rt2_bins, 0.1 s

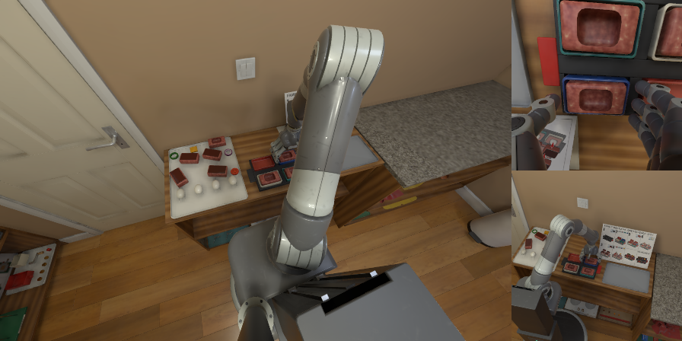R 500 -227 57, 1 0 -100, 6 100 0, 112, tips 0 -69 176, 30 67 179, 0 66 178, -30 66 178. Base. Camera 7 132 789, 51 -19 -84, -34 -94 0

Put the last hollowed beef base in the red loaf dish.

0 131 134 135 128 125 129 65 128 128 128 128 128 128 128 128 128 128 128 128 128 128 128
